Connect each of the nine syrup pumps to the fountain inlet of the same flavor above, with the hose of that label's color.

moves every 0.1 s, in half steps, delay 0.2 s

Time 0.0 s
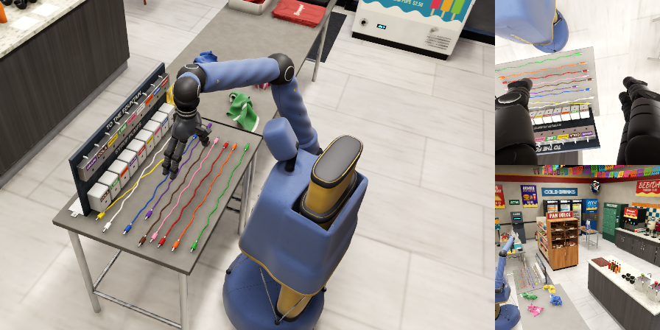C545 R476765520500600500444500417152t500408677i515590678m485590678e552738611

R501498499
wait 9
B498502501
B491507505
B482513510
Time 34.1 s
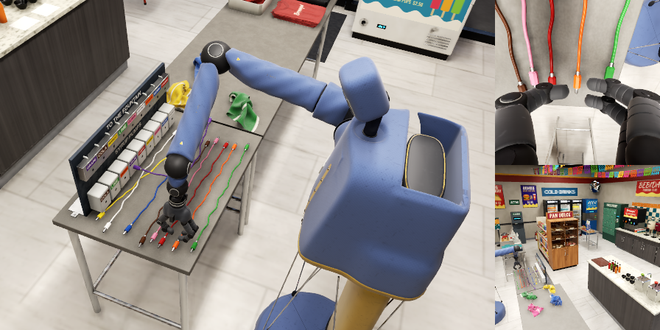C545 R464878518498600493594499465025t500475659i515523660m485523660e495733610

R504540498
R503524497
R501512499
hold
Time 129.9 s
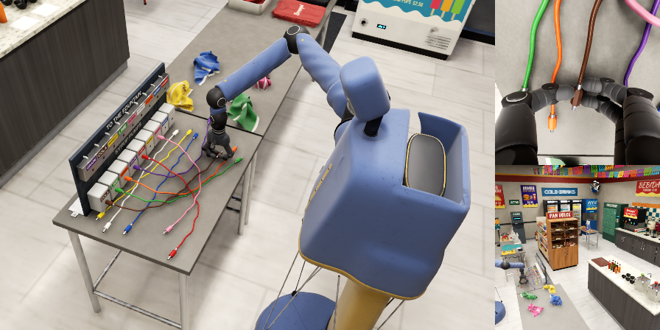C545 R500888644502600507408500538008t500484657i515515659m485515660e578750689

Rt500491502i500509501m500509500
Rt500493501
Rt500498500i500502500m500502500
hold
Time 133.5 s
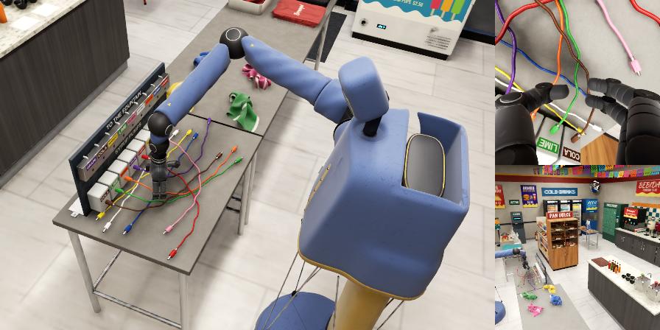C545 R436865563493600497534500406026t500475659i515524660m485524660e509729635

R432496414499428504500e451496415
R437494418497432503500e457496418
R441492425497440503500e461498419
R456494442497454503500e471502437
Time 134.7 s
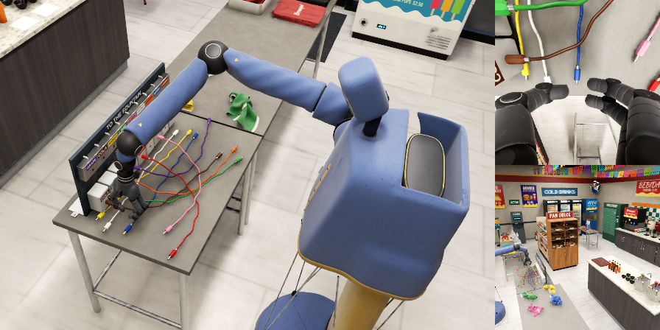C545 R415866536495599489591500458026t500475659i515524660m485524660e494727605

R500578497507502498500
R501574496
R503560497503500500500
R503538497
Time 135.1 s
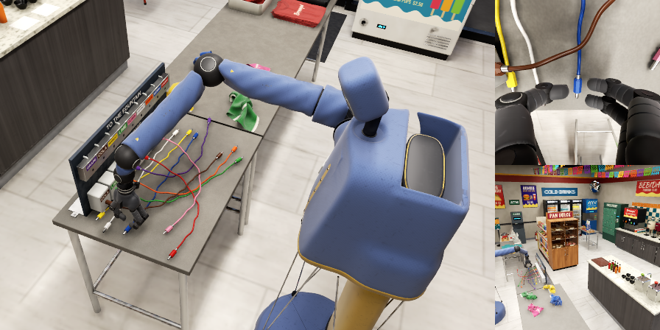C545 R414883536497600493590499457026t500475659i515524660m485524660e491738599

R501522499e495520487
R501510499e497512492
R501502499e498510496
Ri500500501e498508496
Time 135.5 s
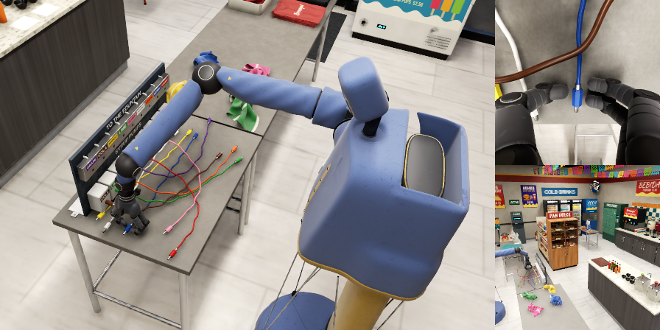C545 R415889536497600494591500457026t500475659i515523659m485524660e490742598

hold
Rt500504500i500497501m500496500
Rt500505500i500496501m500495500
Ri500496501m500495500
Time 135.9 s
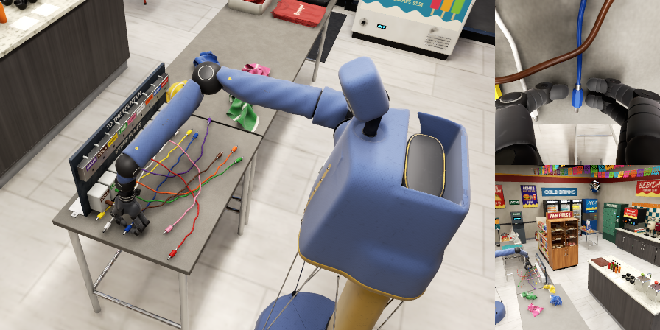C545 R414889536497600494590500457025t500476659i515523659m485523660e490742597

Rt500503500i500496501m500495500
Rt500503500i500496501m500495500
Rt500503500i500496501m500498500
Rt500498500i500496501m500501500
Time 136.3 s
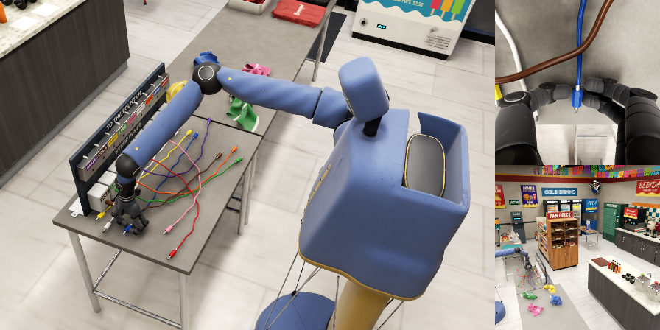C545 R414889536497600494590500457014t500480659i515517659m485517660e490742597

Ri500496500
Rt500500499i500501500m500498499
Rt500511495i500495497m500491496
Rt500520488i500488493m500484491
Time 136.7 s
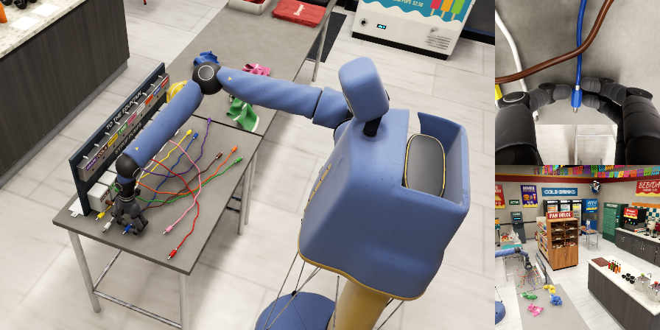C545 R414889536497600494591500457014t500479659i515514659m485518660e490742597

Rt500524484i500481489m500479488
Rt500523485
hold
hold
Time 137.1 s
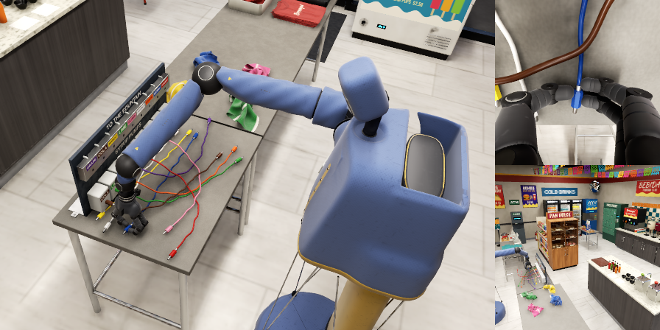C545 R414889536497600494591500458008t500484657i515513658m485516659e490742598

R498488490
R495478482503500500500
R491464469503504500500
R487452458500508500500
R483436451497512500500
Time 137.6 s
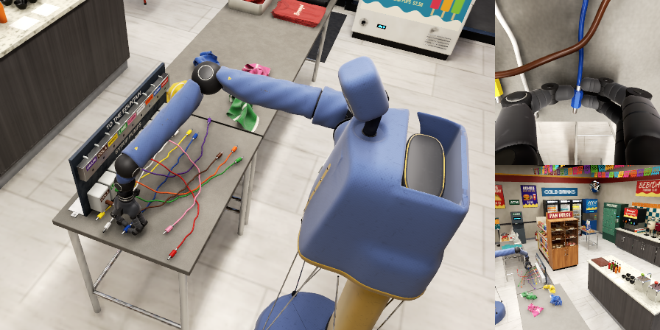C545 R414886533497600495590500457008t500484657i515513658m485516659e489740595

R480424443494514503500
R477410431493518504500e498464479
R474396423492520506500e499460480
R474384420488522510500e503460491
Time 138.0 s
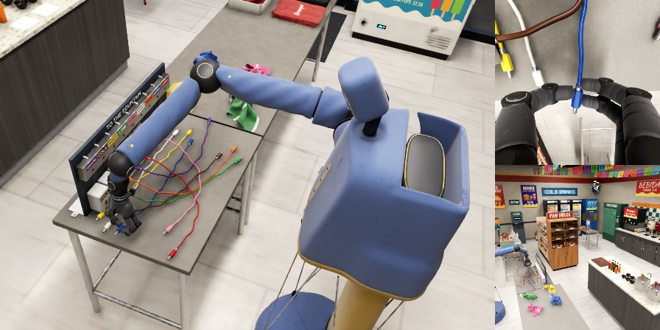C545 R409872522495600492586500449008t500484657i515513658m485516659e489733591

R475378424483526512500e507460507
R478376433482528513500
R483372440482526516500
R489368448484526517500
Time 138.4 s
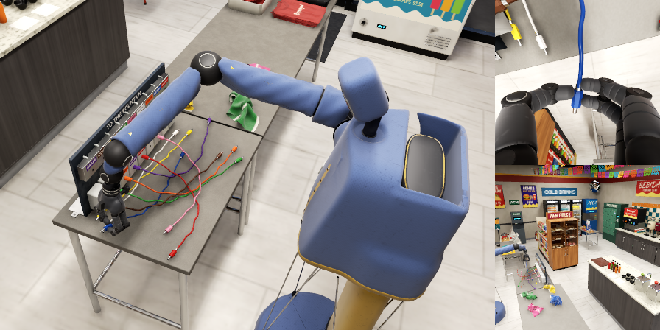C545 R403847506486598484575500434008t500484657i515513658m485516659e490723592

R494364456484526517500e518452525
R500360465486524517500e522444526
R504360476488524519500e525444529
R510360487488522519500e529444533
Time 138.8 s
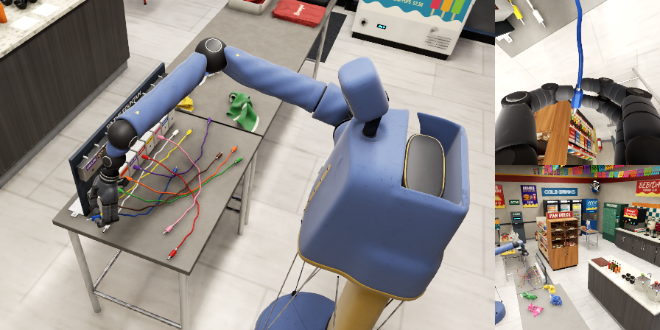C545 R401819496470592477560500420008t500484657i515513658m485516659e495712598

R514360500489522517500e534440534
R520358511491522516500e536438534
R526358516492520517500e541436536
R530362523493520516500e545436534
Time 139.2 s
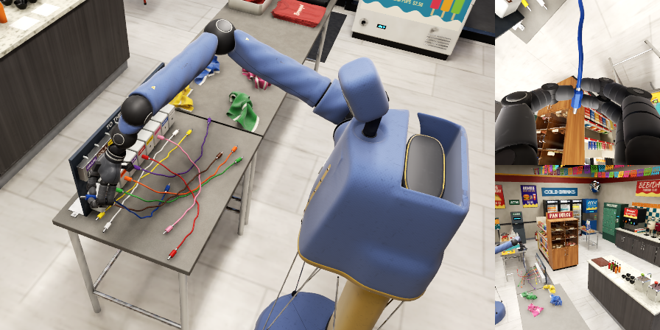C545 R402788494453585476546500411008t500484657i515513658m485516659e502697606

R531362529493520516500e548434531
R534366537495522514500e549432527
R537370543496526513500e550430520
R538382553499532510500e550430508
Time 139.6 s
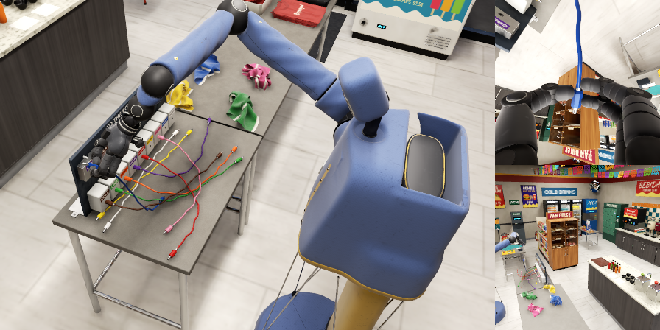C545 R408758501440577480531500405008t500484657i515513659m485516659e513682613

R539392561500538508500e548430496
R539410570502546504500e543432483
R539426578501552501500e537434472
R535446582501558499500e531438461
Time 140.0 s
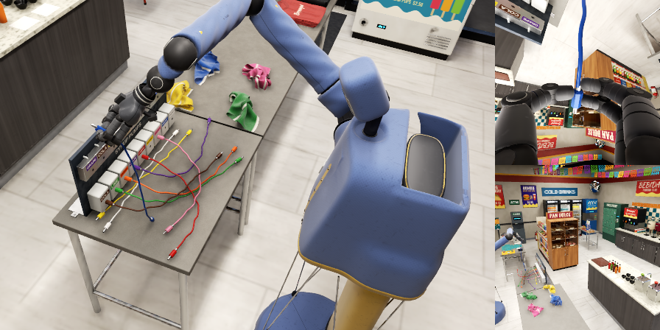C545 R416733514431572495507499400008t500484657i515513659m485516659e524666614

R532460585501560496500e539424444
R531476581501558493500e548416432
R529486574501554493500e547422429
R523494563500546494500e535442437
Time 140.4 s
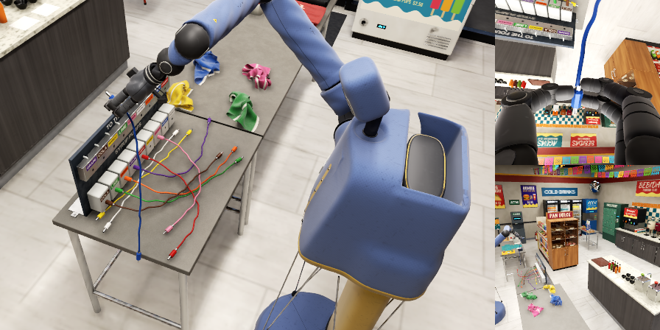C545 R423723534435573522466499406008t500484657i515513659m485516659e534650604

R518500550498536493500e524460448
R511502538498528493500e514474461
R506502525498518496500e508484471
R505500510501510499500
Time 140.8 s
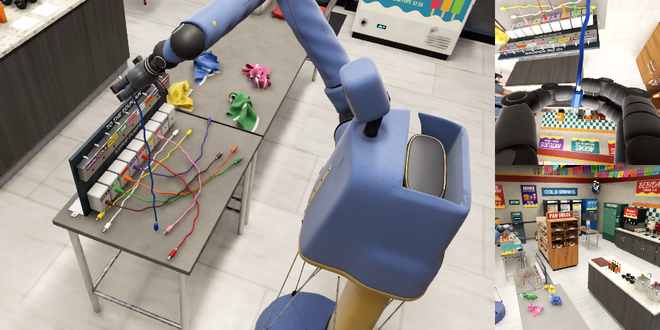C545 R428722547448576539440499420008t500484657i515513659m485516659e541640594

hold
hold
hold
hold
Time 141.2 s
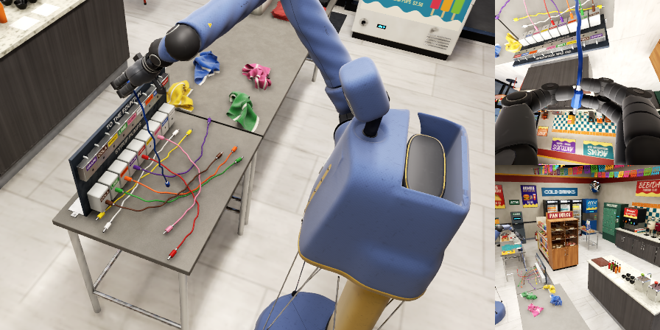C545 R428722550451576542435500424008t500484657i515513659m485516659e542638591

hold
hold
hold
hold
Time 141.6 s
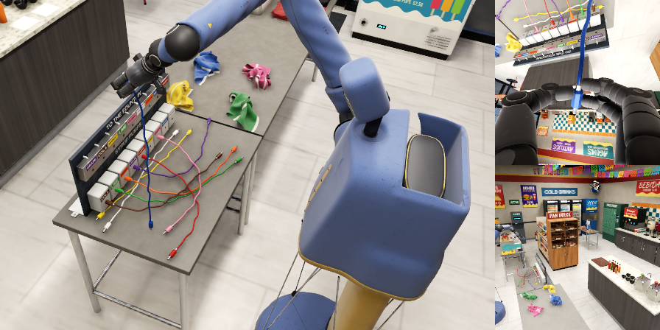C545 R428722550451576543435500424008t500484657i515513659m485516659e542638591

hold
R501520496e500498494
R503546497e497500492
R503566497e476520508
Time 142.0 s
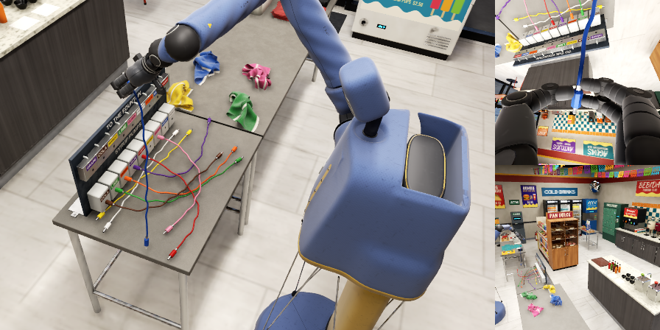C545 R428723550451576543435500424008t500484657i515513659m485516659e542638590

R503578500e464534524
R506582514499498499500e470536535
R514576532497496497500e484534551
R527562561496494496500e507530583
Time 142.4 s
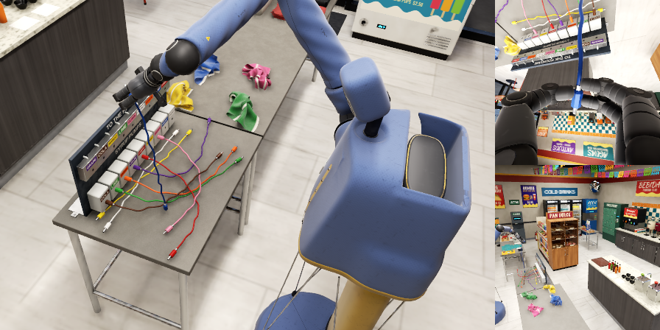C545 R428738550451576543435500424008t500484657i515513659m485516659e537643593

R539550589496492496500e527530611
R544544605494490495500e540532626
R543546609494490492500e546540626
R537550606493490490500e547546622
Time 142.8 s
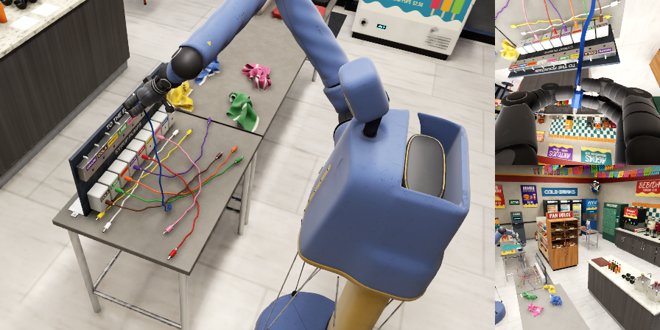C545 R434752566451579538438500421008t500484657i515513659m485516659e543648614

R533556602493490490500e547554616
R531562601494490489500e548558612
R531566598493492487500e545564603
R528570598491492486500e544566596
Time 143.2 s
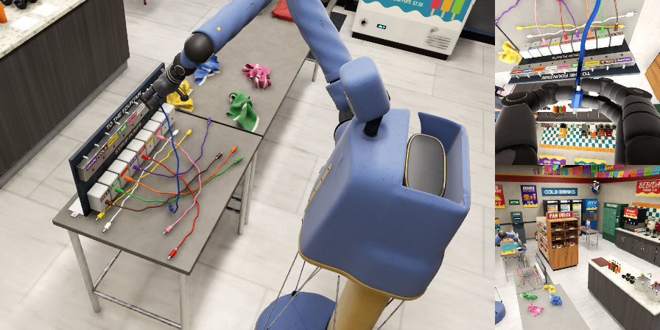C545 R442764590454583530445500417008t500484657i515513659m485516659e553658639

R525576595491492486500e541568588
R524580591493492487500e535570577
R519584587492492485500e529570566
R518586583492492485500e523568557
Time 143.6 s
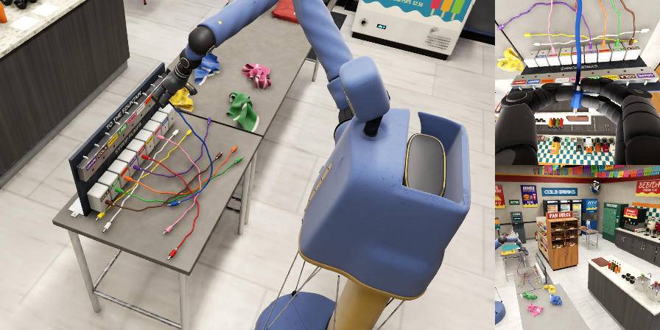C545 R447781611461589522450500413008t500484657i515513659m485516659e562672658

R518590583492494485500e517568552
R516592579494494486500e513564545
R518596574494492486500e508564538
R519600570494492486500e504564534
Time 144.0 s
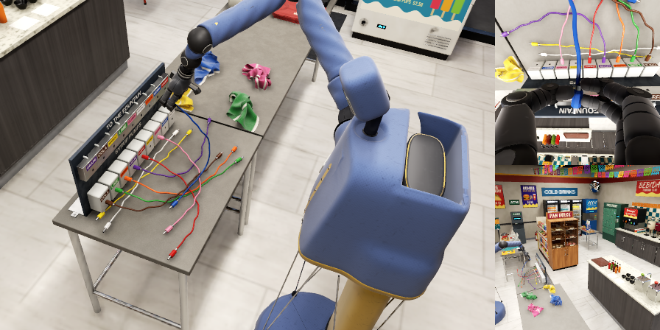C545 R451801630470594515455500411008t500484657i515513659m485516659e566685668

R519600567494492489500e498564528
R517602563495492490500e495564526
R517604560495492490500e489562520
R519608556495492490500e483562515
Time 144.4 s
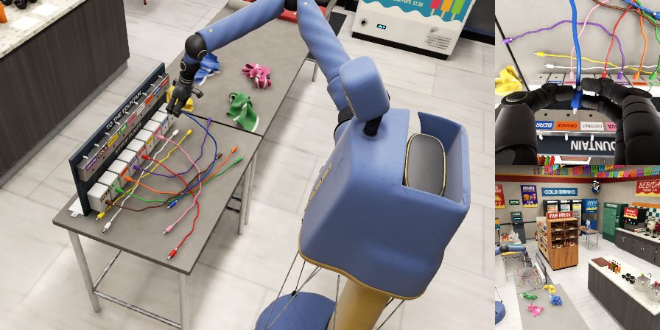C545 R455824646479597509461500408008t500484657i515513659m485516659e566698675

R519608553497492492500e481562512
R520610552498492490500e478564509
R514608549497492492500e470566505
R499606548498494493500e459568497
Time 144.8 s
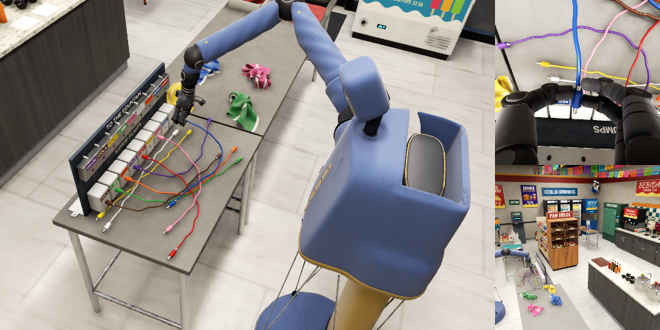C545 R459848658487599504467500406008t500484657i515513659m485516659e562710677

R477596545498496496500
R456578535e447578486
R444554527501498501500e456584489
R450526516e467572491
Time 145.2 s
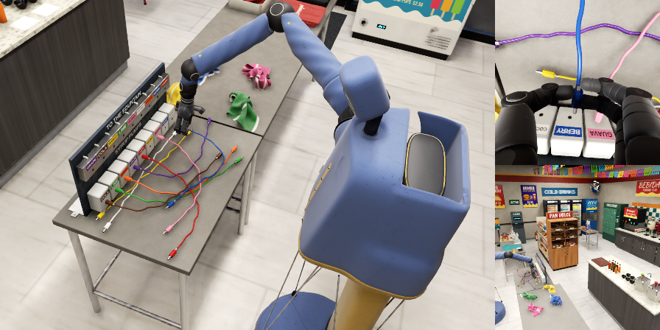C545 R456871669492600502471499404008t500484657i515513659m485516659e553725675

R465508511501500501500e479556494
R480498506e486534495
R494496500e490520496
hold
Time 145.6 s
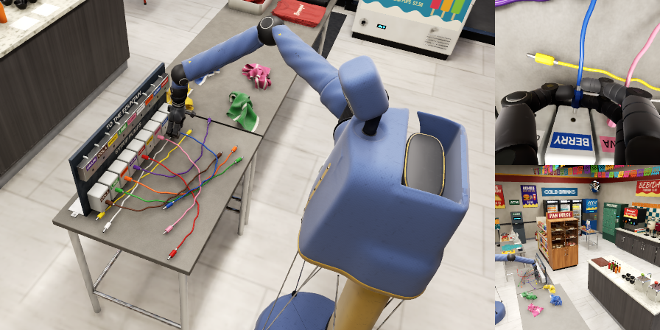C545 R447878673492600502471499404008t500484657i515513659m485516659e548735674

hold
hold
hold
hold
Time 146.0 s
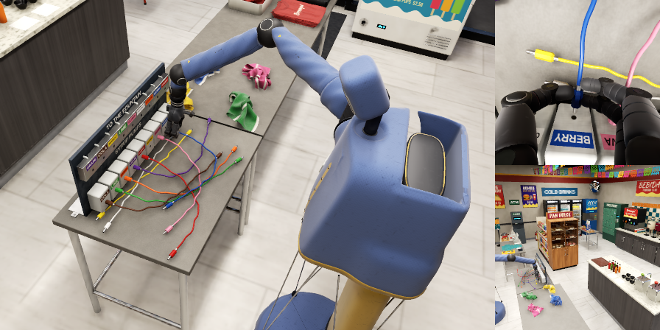C545 R446877673492600502471500404008t500484657i515513659m485516659e548735674

R501494499
hold
hold
hold
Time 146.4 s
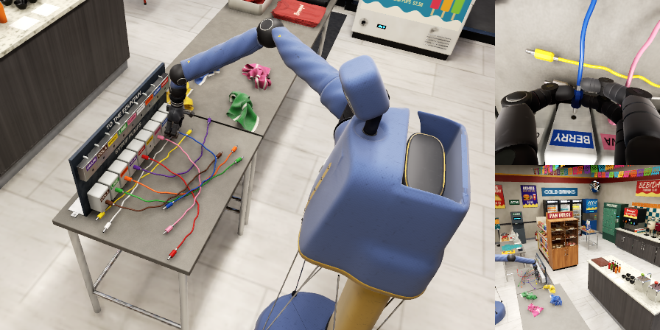C545 R446877673492600502471500404008t500484657i515513659m485516659e549735674

R494496500501502501500
R489494500503502503500e496520499
R489496500e497526500
R493496502e497526500
R493494502
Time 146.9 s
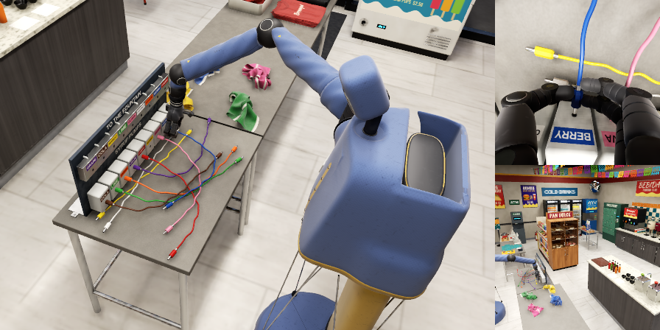C545 R445877674491600503471500404008t500484657i515513659m485516659e549738674

R496496502
hold
R500496497
hold
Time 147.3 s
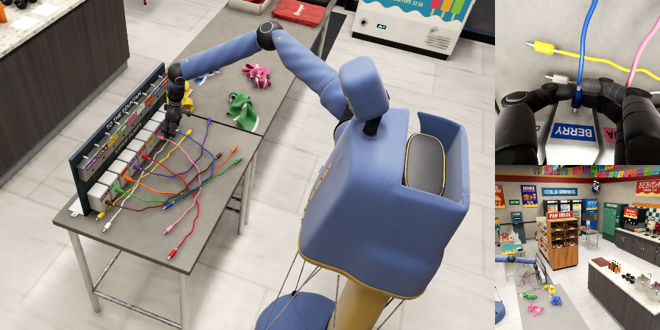C545 R443877675491600503470500404008t500484657i515513659m485516659e548739674

hold
R496496499
R494496500
R492496500
R490496502
